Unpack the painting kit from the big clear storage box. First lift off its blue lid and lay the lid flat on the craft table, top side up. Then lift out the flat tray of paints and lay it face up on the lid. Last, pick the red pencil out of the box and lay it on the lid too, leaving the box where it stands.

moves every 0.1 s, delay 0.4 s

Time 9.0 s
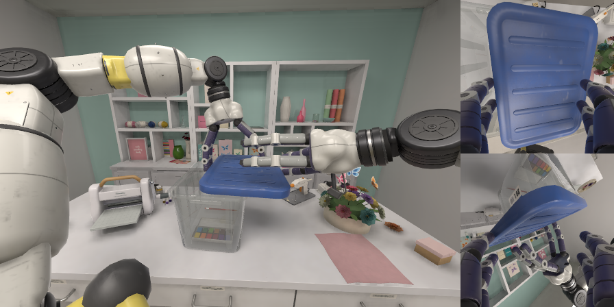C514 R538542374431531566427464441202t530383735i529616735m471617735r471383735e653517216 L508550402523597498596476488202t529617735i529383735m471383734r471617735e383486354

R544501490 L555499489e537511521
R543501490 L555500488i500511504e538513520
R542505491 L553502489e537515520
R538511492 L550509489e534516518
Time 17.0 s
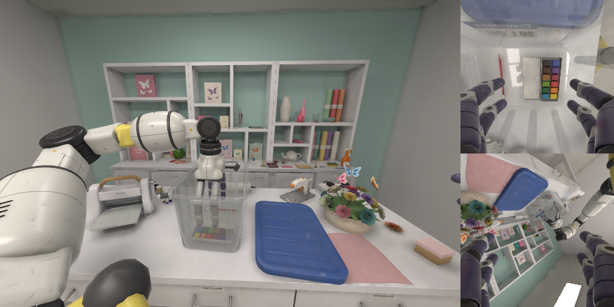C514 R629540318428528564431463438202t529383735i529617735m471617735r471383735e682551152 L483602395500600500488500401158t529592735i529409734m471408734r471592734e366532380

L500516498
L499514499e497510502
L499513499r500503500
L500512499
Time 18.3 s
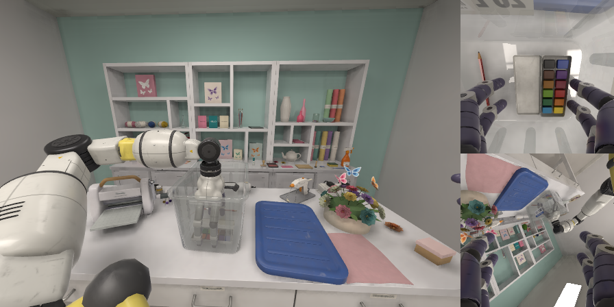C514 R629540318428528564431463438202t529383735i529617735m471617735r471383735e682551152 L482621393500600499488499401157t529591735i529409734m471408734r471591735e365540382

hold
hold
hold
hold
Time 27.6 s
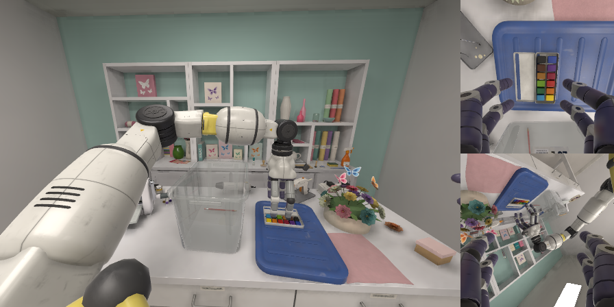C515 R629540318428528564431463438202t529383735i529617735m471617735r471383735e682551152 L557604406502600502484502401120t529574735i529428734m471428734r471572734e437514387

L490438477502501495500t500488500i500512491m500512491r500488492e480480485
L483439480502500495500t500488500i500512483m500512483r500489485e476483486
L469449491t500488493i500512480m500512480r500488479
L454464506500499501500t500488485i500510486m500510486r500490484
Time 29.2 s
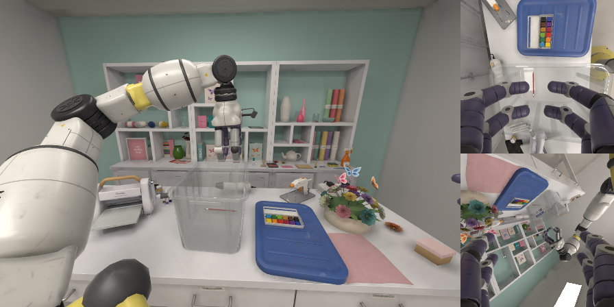C514 R629540318428528564430463438202t529383735i529617735m471617735r471383735e683551151 L500551410508599512487513402038t529534713i529470710m471470710r471529710e385509376

L499568507e491526510
L500567505e492527510
L500564505e492526509
L500558505e492523507
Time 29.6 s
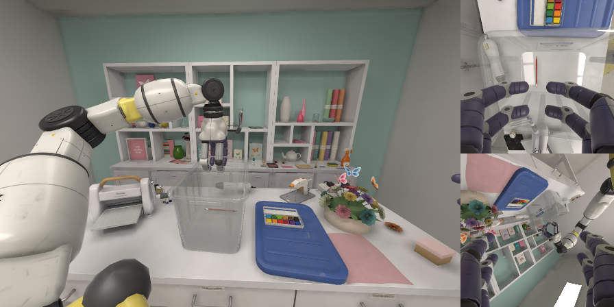C514 R629540317428528564430463438202t529383735i529617735m471617735r471383735e683551152 L486569419502599512489512401036t529531711i529469710m471470710r471530710e375518377

L500542503e494518505
L500530502e495515504
L500515501e496509502
L500505501e497503500
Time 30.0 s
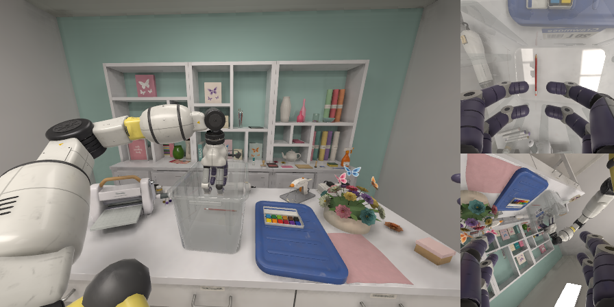C514 R629540318428529564430463438202t529383735i529617735m471617735r471383735e683551152 L485596422500599512489512401036t529531711i529469710m471470710r471531710e372527381

hold
hold
L499509501501500500500
L498517502
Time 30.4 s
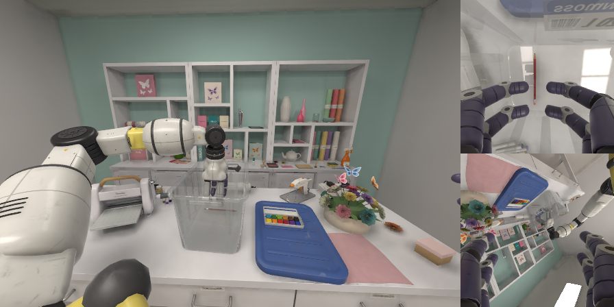C514 R629540317428529564430463438202t529383735i529617735m471617735r471383735e683551152 L485610423500599512489512401036t529531711i529469710m471470710r471531710e371533383

L497527502501500500500
L497531503501500499500
L497527502
L499518501501500499500
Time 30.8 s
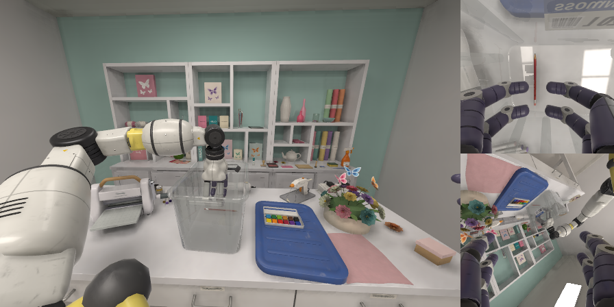C514 R629540318428528564431463438202t529383735i529617735m471617735r471383735e683551152 L485611423501599512489512401036t529531711i529469710m471470710r471531710e370533383

L500512500e496508501
L500511500e497507501
L499511501e497507501
L500510501
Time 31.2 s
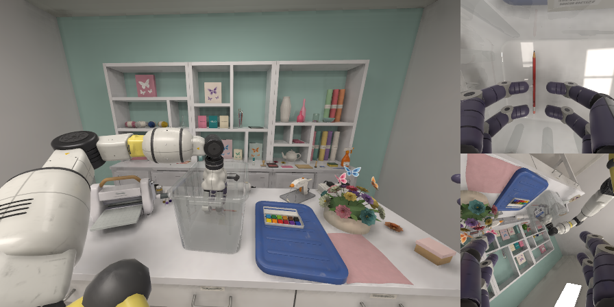C514 R629540317428528564430463438202t529383735i529617735m471617735r471383735e683551152 L484622424501599514489514402036t529531711i529469710m471470710r471531710e369537383

L500505500
hold
Lr500501501
hold
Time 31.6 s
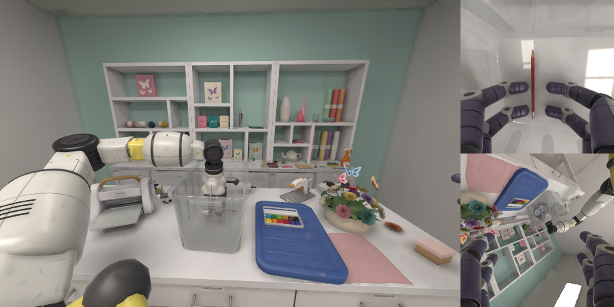C514 R629539318428528564431463438202t529383735i529617735m471617735r471383735e683551152 L484627424501599514489514402036t529531711i529469710m471470710r471531710e368539384

Lt500496501i500505500m500505500r500496501
L500502500
Lt500496501i500505500m500505500r500496501
L500501501t500497501i500505500m500505500r500496501
Li500505500m500505500r500496500
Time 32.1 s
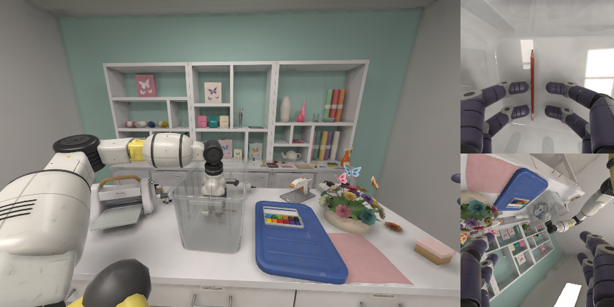C514 R629539318428528564431463438202t529383735i529617735m471617735r471383735e683551152 L484627424502599514489514402035t529530710i529469710m471470710r471530710e368540384

Lt500497500i500505500m500505500r500495500
Lt500497500i500505500m500505500r500495500
Lt500497500i500505500m500505500r500496500
Lt500497500i500505500m500505500r500496500
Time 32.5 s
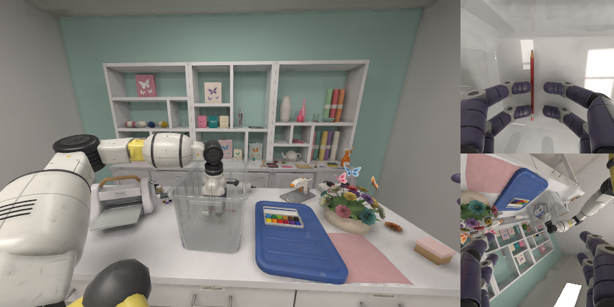C514 R629539318428528564431463438202t529383735i529617735m471617735r471383735e683551152 L484627424502599514489514402023t529524711i529476710m471476710r471524710e368540384

Lt500496500i500505500m500505500r500495500
Lt500496500i500505500m500505500
Lt500496500i500505500m500505500r500495500
L500501500t500496500i500505500m500505500r500495500
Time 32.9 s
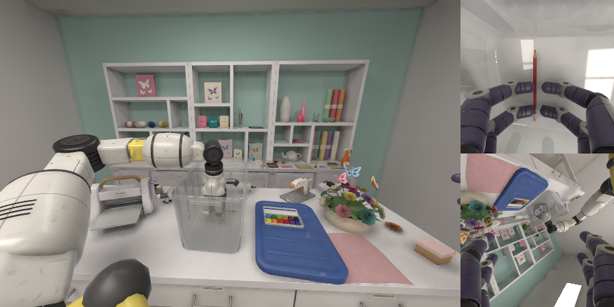C514 R629539318428528564431463438202t529383735i529617735m471617735r471383735e682551152 L484627424502599514489514402013t529521710i529482710m471482710r471519710e368540384

Lt500496500r500495500
Lt500496500i500501500m500501500r500501500
Lt500501500i500501499r500499499
Lt500499499i500504498m500504498r500496498
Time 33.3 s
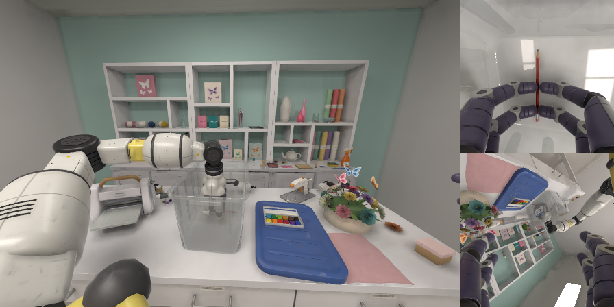C514 R629539318428528564431463438202t529383735i529617735m471617735r471383735e682551152 L484628424502599514489514402002t529516710i529488711m471488711r471514710e368540384

Lt500498498i500507496m500507496r500493497
Lt500496498i500508496m500508496r500492496
L500500500
L500495500
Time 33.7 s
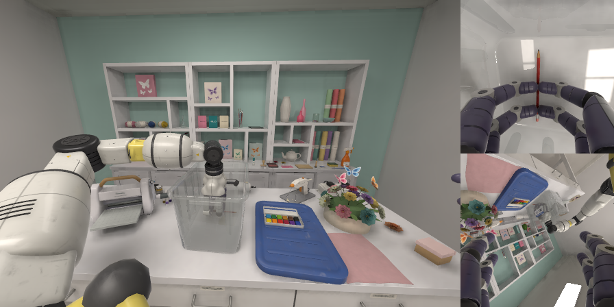C514 R629539318428528564431463438202t529383735i529617735m471617735r471383735e682551152 L484628424501599514489514402000t529513711i529489711m471489711r471513711e368540384

L500487499
L500479499
L500472498
L500463497
L500451496e502485495
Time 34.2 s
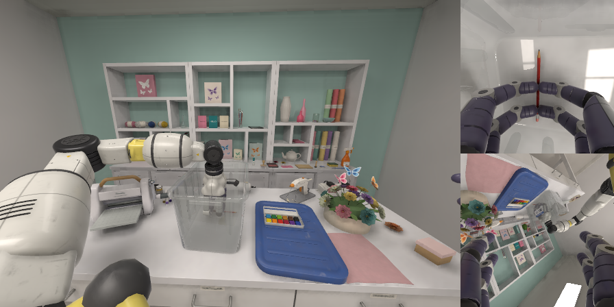C514 R629539318428528564431463438202t529383735i529617735m471617735r471383735e683551152 L484627424501599514489514402000t529514710i529489711m471489711r471514711e368540384

L500441495e504480494
L500438494e506478494
L500436494
L500435493
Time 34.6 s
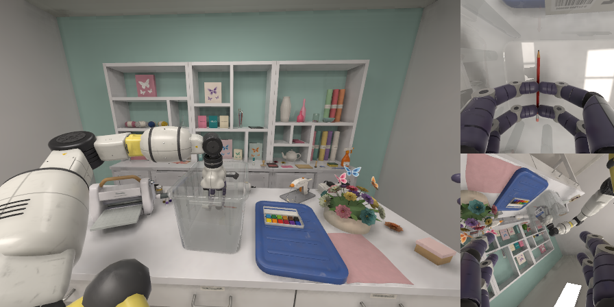C515 R629539317428528564431463438202t529383735i529617735m471617735r471383735e683551152 L484616423502599514489515402000t529513710i529491710m471489711r471514711e368536382

L501435493
L503437492e515471492
L511441485500500500500t500500499i500501499m500503498r500496498
L522450476501500499500t500501500i500500499
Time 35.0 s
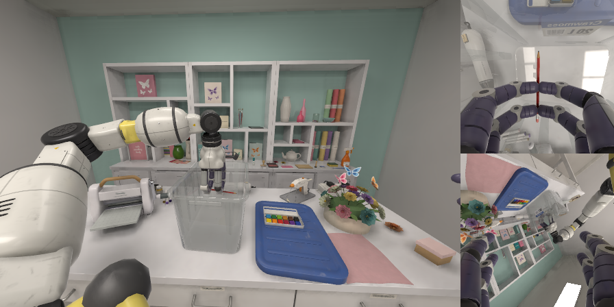C514 R629540318428528564431463438202t529383735i529617735m471617735r471383735e683551152 L484591421503599515489515402000t529513710i529491710m471489711r471514711e369528379

L535466467502500498500
L544481461502501497500e524474494
L548492458501501496500e525479496
L549496457501501495500t500499500i500502499e525480496
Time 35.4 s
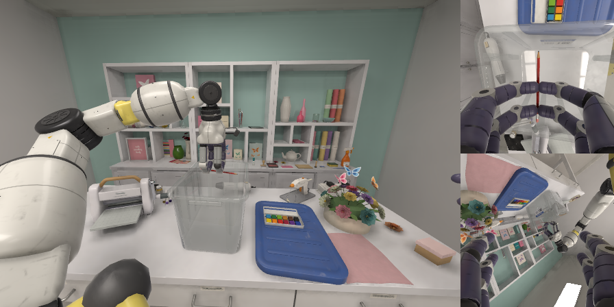C514 R629540318428528564431463438202t529383735i529617735m471617735r471383735e683551152 L484568418503599514489514402000t529513710i529491710m471489711r471514711e373517376

L549497456501502495500e525480495
L549497455501502494500e525481495
L549498457500502494500e525483495
L549498457500502493500e527483494
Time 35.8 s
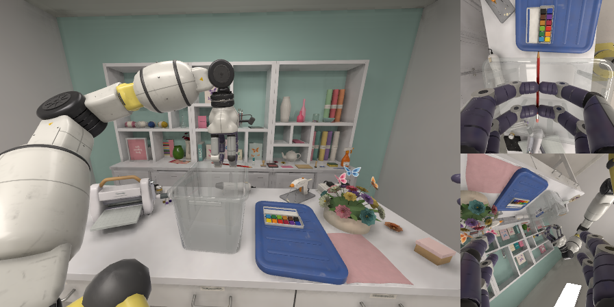C514 R629540317428529563431463438202t529383735i529617735m471617735r471383735e682551152 L501555402507598517489518402000t529514710i529490710m471489711r471513711e383505373

L550498457500502493500e528483493
L548502458500502493500e528484493
L545516463e530489496
L541532469499502497500e532495501
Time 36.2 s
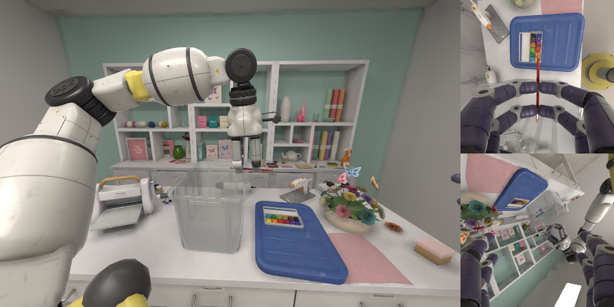C514 R629540318428529563431463438202t529383735i529617735m471617735r471383735e682551152 L518554387512597520489521403000t529514710i529491710m471489711r471513711e395496370

L530550482498502500500e529504508
L517560495497501502500e524511514
L508565502496501504500e520516517
L507565504497501504500e520517517
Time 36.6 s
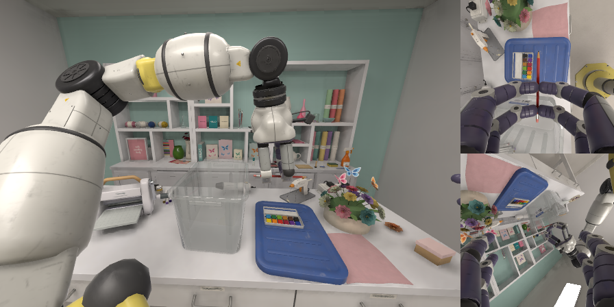C514 R629540318428528563431463438202t529383735i529617735m471617735r471383735e683551152 L541555368518596521489523403000t529514710i529491710m471489711r471513711e409488366

L507565504497501504500e523518517
L506564504497500504500e524524521
L505564505498500504500e525533527
L505561504498500504500e525541530
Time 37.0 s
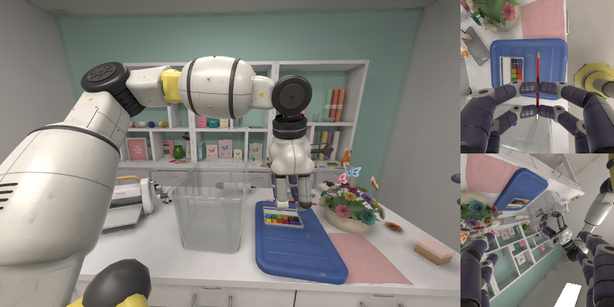C514 R629540317428528564431463438202t529383735i529617735m471617735r471383735e683551152 L549575364514597520487522403000t529514710i529491710m471489711r471513711e422490369

L505548503498501503500e519537525
L503534501499501502500e513529518
L501524500e507519512
L500518500e502511507
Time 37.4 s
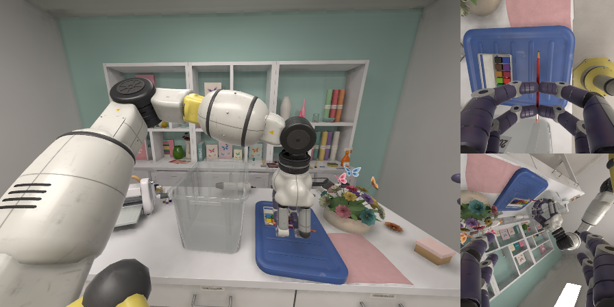C514 R629539317428528564431463438202t529383735i529617735m471617735r471383735e683551152 L551600365507598516486517402000t529514710i529491710m471489711r471513711e433499377

L500514500
L500512500
L500507500
Lt500498499i500503500m500504498r500495498
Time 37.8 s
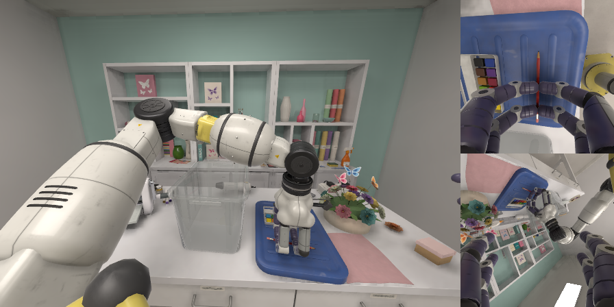C514 R629539318428529564431463438202t529383735i529617735m471617735r471383735e682551152 L553619366502599515484515402000t529514710i529491710m471489711r471513711e440510384

Lt500497499i500504500m500506497r500493497
Lt500497498i500505499m500507496r500493496
Li500504499m500506497r500494497
L500502501t500499500i500501500m500502499r500498499
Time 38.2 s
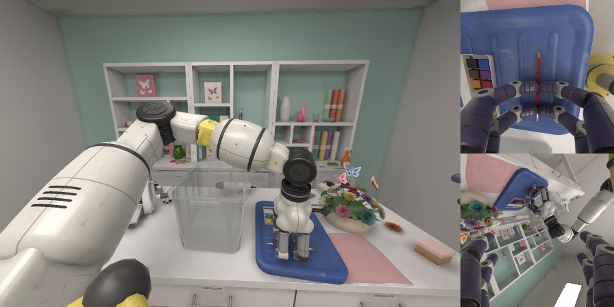C514 R629539318428528564431463438202t529383735i529617735m471617735r471383735e683551152 L553623366503599515484515402000t529514710i529491709m471489711r471513711e440512386

L500500501t500501500i500499500m500499500r500501500
L499495501t500504500i500497500m500496500r500503500
L498488500t500506500i500494500m500494500r500506500
L497481499t500509500i500487501m500487500r500511500
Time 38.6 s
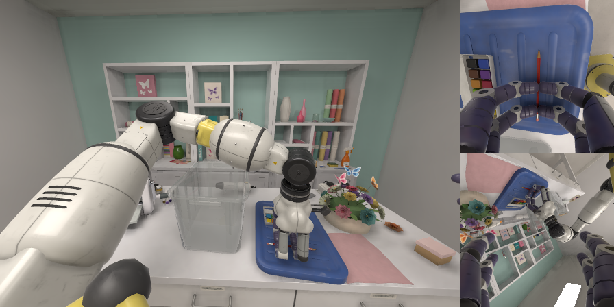C514 R629539318428528564431463438202t529383735i529617735m471617735r471383735e683551152 L553623366503599515484515402000t529514710i529491709m471489711r471513711e440512386

L497478497i500488502e494494497
L495472494m500493500e492492496
L492466490i500496501e490488493
L489458486e488483489
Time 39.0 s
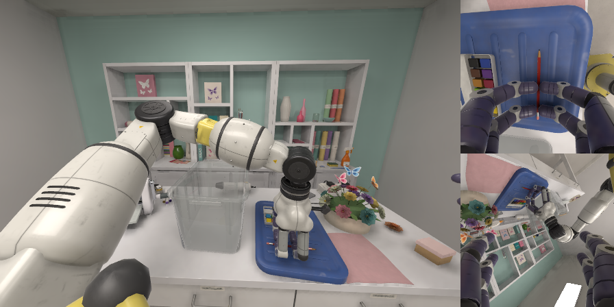C515 R629540318428528564431463438202t529383735i529617735m471617735r471383735e682551152 L552622366503599515484515402002t529516710i529489709m471487711r471515711e439511385

L488455484e488482488
L488456485e489482488
L489459486e491484489
L492470489
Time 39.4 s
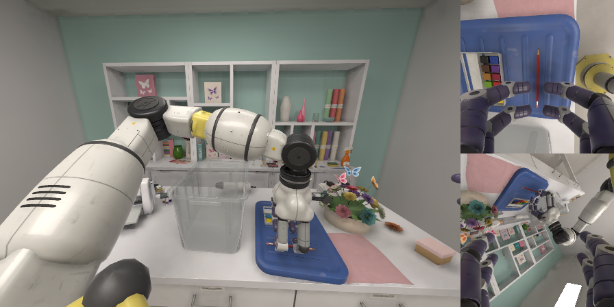C515 R629540318428528564431463438202t529383735i529617735m471617735r471383735e682551152 L550610364503599515484515402022t529524710i529476710m471476711r471525711e435508383

L495479493
L497491496
L499497499
hold
